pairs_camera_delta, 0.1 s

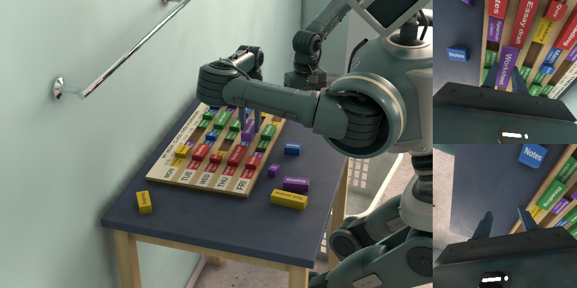R 253 -97 1870, 4 85 52, -95 20 -26, 55. L 94 -48 1807, 4 85 52, -95 -13 29, 29. Base. Camera 983, -3 -85 -52

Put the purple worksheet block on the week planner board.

R: position x=-18 y=+26 z=-37 rotation rx=+0.4 ry=+11.5 rz=+7.1 | L: position x=-66 y=-11 z=+23 rotation rx=+0.1 ry=+0.2 rz=+0.7 grip=-12 | base forward=+0 left=+0 turn_left=+0.0
